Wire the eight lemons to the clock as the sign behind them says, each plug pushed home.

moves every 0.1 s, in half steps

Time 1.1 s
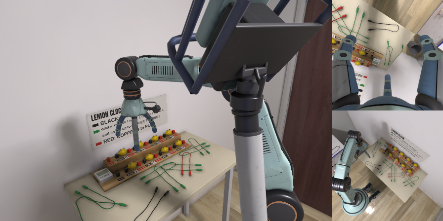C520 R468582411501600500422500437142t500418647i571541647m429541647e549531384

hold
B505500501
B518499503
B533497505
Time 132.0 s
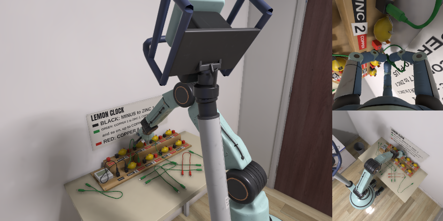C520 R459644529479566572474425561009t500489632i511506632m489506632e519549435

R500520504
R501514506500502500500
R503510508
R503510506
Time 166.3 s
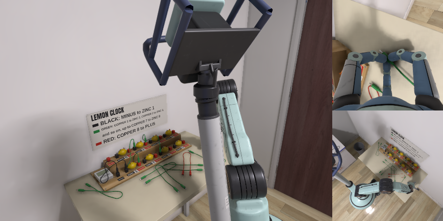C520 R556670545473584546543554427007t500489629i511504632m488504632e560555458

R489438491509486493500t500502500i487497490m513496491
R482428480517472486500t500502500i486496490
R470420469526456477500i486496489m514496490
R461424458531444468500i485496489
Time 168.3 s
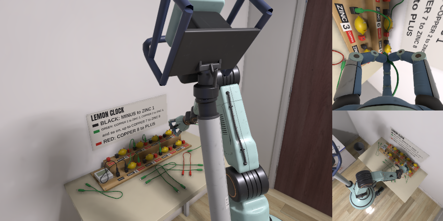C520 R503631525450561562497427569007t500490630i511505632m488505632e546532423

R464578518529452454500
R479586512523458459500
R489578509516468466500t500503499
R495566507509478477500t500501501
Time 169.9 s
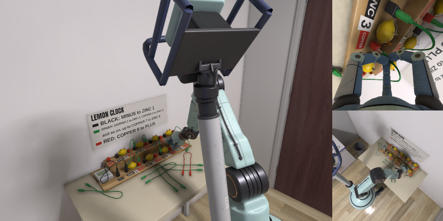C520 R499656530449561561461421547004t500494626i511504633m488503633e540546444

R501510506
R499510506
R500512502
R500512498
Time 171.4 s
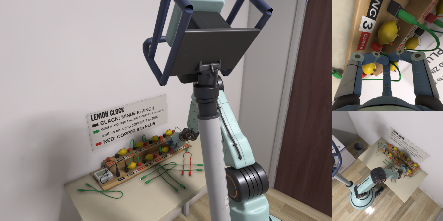C520 R499658530448561561461420547004t500494626i511503633m488504633e539547445

hold
hold
hold
hold
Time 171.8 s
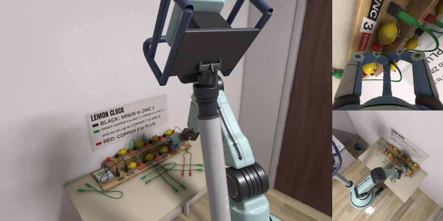C520 R499658530448560561461420547004t500494626i511503633m489504633e539547445

hold
hold
hold
hold
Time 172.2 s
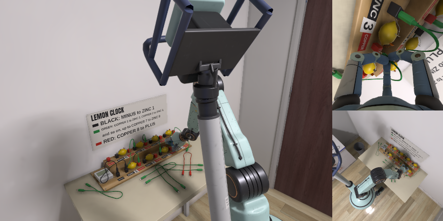C520 R499658530448560561461420547004t500494626i511503633m489504633e539547445

hold
hold
hold
hold
Rt500501502i485495490m514494490
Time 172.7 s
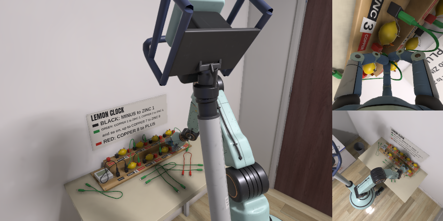C520 R499658530448560561461420547004t500494626i511503633m489504633e539547445

hold
hold
hold
hold
hold
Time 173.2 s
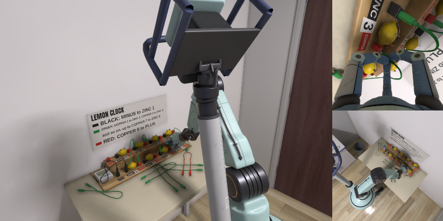C520 R499658530448560561461420547004t500494627i511504634m489504633e539547445

Ri485494488m514493488
hold
hold
hold
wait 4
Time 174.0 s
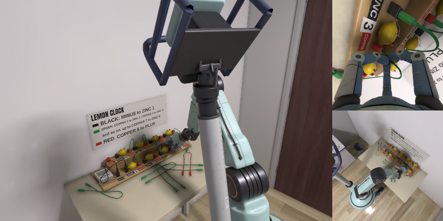C520 R499658530448560561461420547004t500494627i511504633m489504633e539547445

hold
hold
hold
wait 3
R498500502
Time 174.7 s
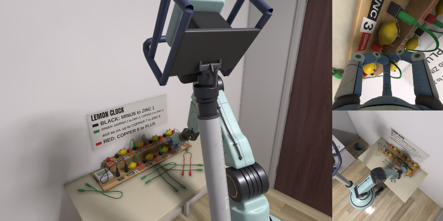C520 R499658530448560561461420547004t500494627i511504633m489504633e539547445

R498496504
R498494504
hold
hold
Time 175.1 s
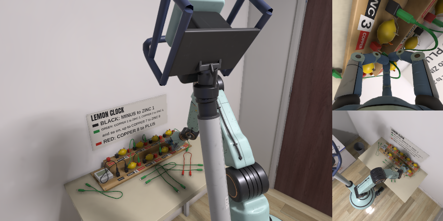C520 R498657530448561561461421547004t500494627i511504633m488503633e539547445

hold
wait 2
R500502502
R498504502
R498506502
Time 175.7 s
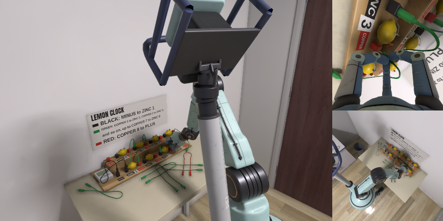C520 R498657531448561561461421547004t500494627i511504633m488503633e539547445

R500508500
hold
hold
hold
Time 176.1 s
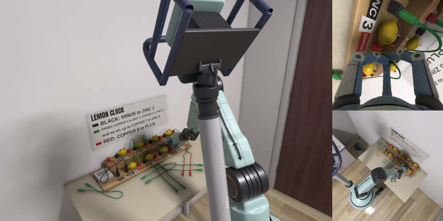C520 R498658531448561561461420547004t500494627i511504634m488504633e539548446

R500514498502500502500t500504499i480492482m519491483
R502526498504500504500i479492481m520491482
R502528498t500504499
R502528498i479491481m520490481
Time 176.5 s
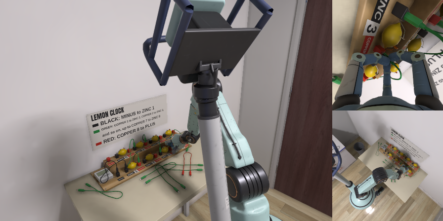C520 R498661530447558562463419544002t500496625i510505633m488505633e539550448

R502530498
R502532500t500502500i480489482m520490482
R500532500
Ri481488483
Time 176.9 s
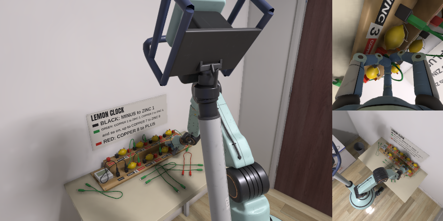C520 R499663530447557563463418544002t500499623i510507633m489507633e538551450

hold
Rm520488483
R502524500i485490488m516491488
R502514500t500500501i494496497m506496497
R500504500t500499500i501500500m499500500
R500494500t500497500i502501500m497501500
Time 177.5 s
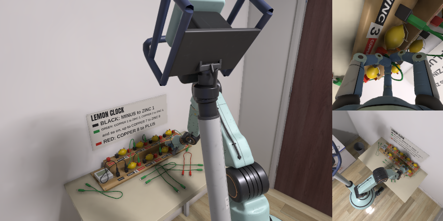C520 R499662530447558562463418544002t500499624i511507633m489507633e539551449

R500486500t500494501i504503500m496503500
Rt500485506i509505500m491506500
R500494500t500485507i509505500m493505500
Rt500487506i505502500m496502500
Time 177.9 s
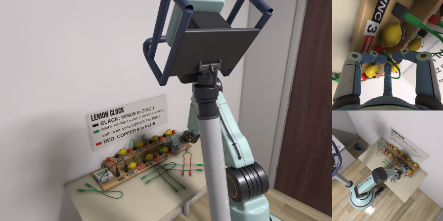C520 R499661530448559562463419545018t500489627i516511633m483510633e539549448

Rt500493504i501500500
R502498498t500496502
R509486489
R520472480t500499501
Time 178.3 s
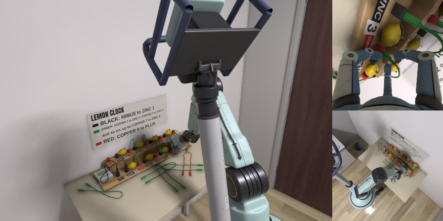C520 R499659529448559562463419545028t500479632i519511633m480512633e539548447

R535462470
R544460467496502504500
R542472477482512518500
R535488490465524530500
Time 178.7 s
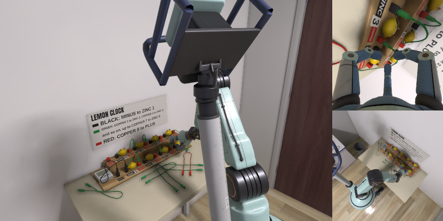C520 R508652523446559561469419551028t500478633i519511633m480512633e544541439

R528500499456532537500
R525504503454534538500
R523506503454532536500
R521508506452534534500
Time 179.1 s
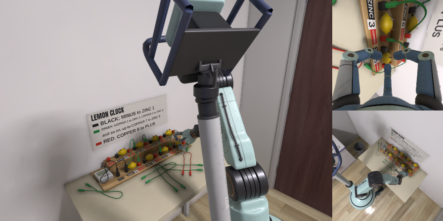C520 R513652523444563554500434576028t500478633i519511633m480512633e548541440

R517508508451534532500
R515508506451534530500
R515508506451536526500
R515508508450536522500
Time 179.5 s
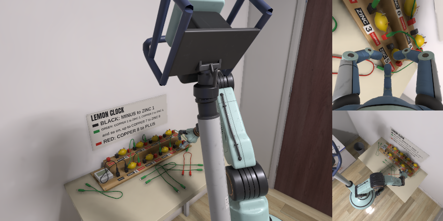C520 R517654524442569544536474589028t500478633i519511633m480512633e550543443

R513510509450536520500
R513510509450538518500
R513510507451540514500
R511508507453542509500
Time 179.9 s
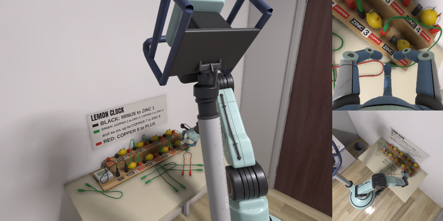C520 R520656525443576533561512578028t500478633i519511633m480511633e551545446

R511508509455542507500
R511510509454544505500
R511510509458544501500
R511510509458548499500
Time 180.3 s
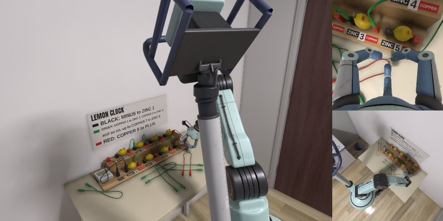C520 R522659527450583523581536547028t500478633i519511633m480511633e551547449

R511510507461548496500
R513510509463550492500
R513510509467550490500
R513512509471550489500
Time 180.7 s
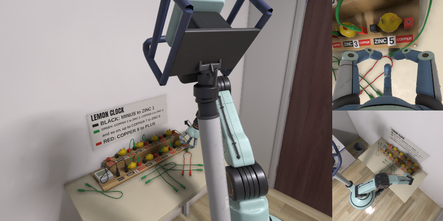C520 R526661528462591515592538504028t500478633i519511633m480511633e549550452

R511512509477546491500
R511510509481540490500
R511510507485532492500
R509508505489526493500
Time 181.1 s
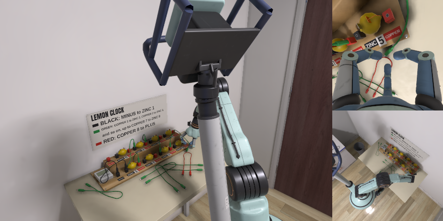C520 R529664530472595511591530471028t500478633i519511633m480511633e548552454

R504504502496514496500
R502502500
hold
R500500500
R500502500
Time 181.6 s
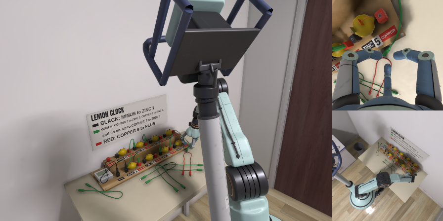C520 R529664530474596510590528465028t500478633i519511633m480511633e548553454

R496512498498492496500
R494526499497482492500
R494532499497478490500
R494532499497478490500
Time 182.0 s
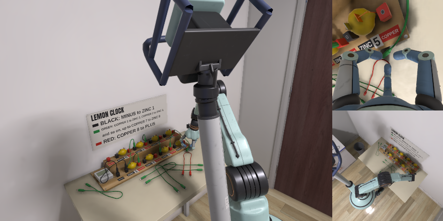C520 R528669530478597506594523474028t500478633i519511633m480511633e546556457

R496526498497486494500
R498520498
R500510500
Rt500499501
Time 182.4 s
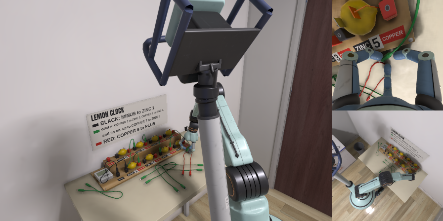C520 R528672530480598504596521480028t500479632i519511633m480511633e546558459

hold
hold
Ri499499500m501499500
Rt500503501i496497500m504497500
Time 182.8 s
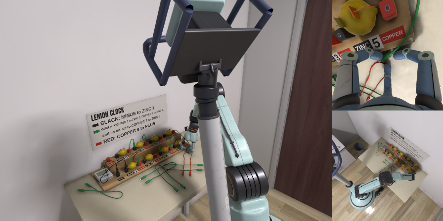C520 R528672530480598504596521480028t500479632i519511633m480511633e546558459

hold
Rt500503501i496497500m505498500
Rt500503501i496498500m505498500
Rt500503501i496498500m505498500
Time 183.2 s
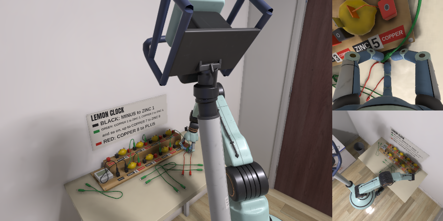C520 R528673530480598504596521480019t500482632i515508633m485508633e546558459

R500504500t500499501i499500500m505498500
Rm505497500
Ri501500499m505497500
Rm505497500
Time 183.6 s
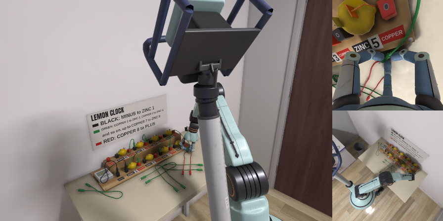C520 R528673530480598504596520480014t500483632i514508633m490506633e546558459

Rm503499500
Rt500503499i496497498m503498497
Rt500505498i492495496m506496494
Rt500507496i490494494m509495492
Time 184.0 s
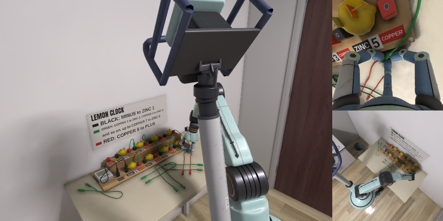C520 R528673530480598503596520480011t500483632i513507632m492505633e546558459

Rt500507496
hold
Rt500506498i496497497m504494496
Ri495496497
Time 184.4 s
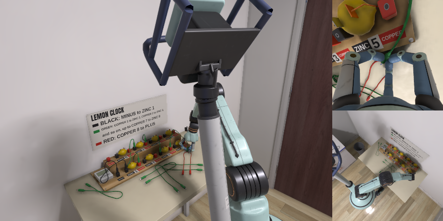C520 R528673530480598504596520480007t500484631i509506630m496506631e546559459

Rt500504498i498498498m502495497
Rt500505498i496497497m503494496
R504498500t500506497i495496496m504494495
R512494499t500504498i498497498m502495497
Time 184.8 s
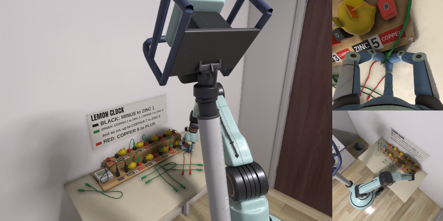C520 R528673530480598504596520480007t500484632i509506630m496506631e546558459

R522490495500494500500
R531490492500484500500
R537494492500470500500
R543498491500454498500
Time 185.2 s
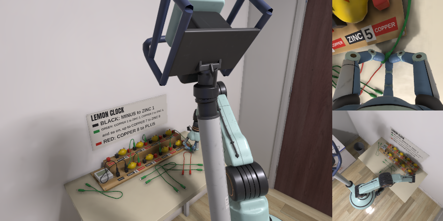C520 R534671528480598501598521492007t500484632i509506630m496506631e549557459

R543500485500442498500
R538502481500436500500t500505497i496497497m504494495
R532504480498436500500t500506497i495496497
R528508481498438498500i495496496m505493494
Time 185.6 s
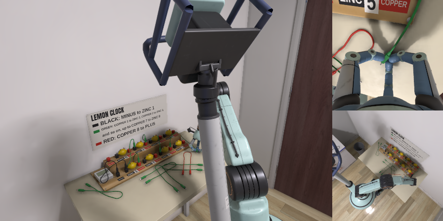C520 R543671524481598492591520536007t500484631i509506631m496506631e552558460

R520510484500450498500
R513510488500464500500
R507506495500480500500i496497497m504494495
Rt500504498i498498498m502495497
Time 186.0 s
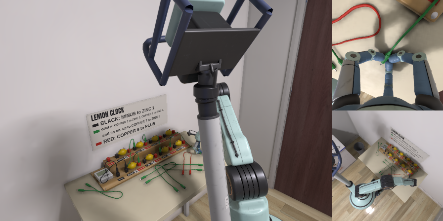C520 R546673522485598487577520560007t500484631i509506630m496506631e552559461

hold
Ri498497498
hold
hold
Ri498498498
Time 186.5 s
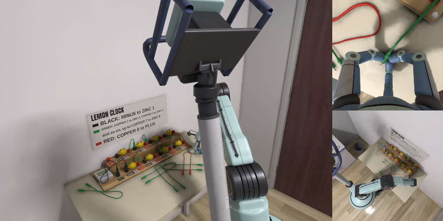C520 R546673522485598487577520560007t500484632i509506631m496506631e552559461

Rt500502499i499499499m501498498
Rt500499500i501500500m499500500
Rt500497500i502501500m498501500
Rt500495500i504502500m496502500
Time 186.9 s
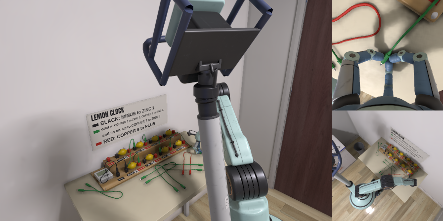C520 R546673522485598487577520560010t500482632i510507631m495507631e552559461

Rt500492502i507504501m488506501
Rt500496500i507503501m488504501
Rt500499500i506502501m490503501
Ri504501502m493501502
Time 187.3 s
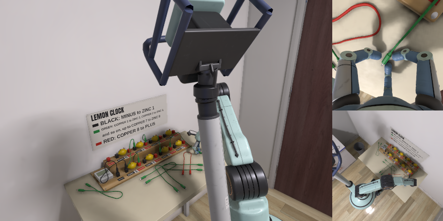C520 R546673522485598487577520560026t500477632i517510631m484511632e552559461

Ri504501501m494501501
Ri503501502
Rm496501501
Ri503502502
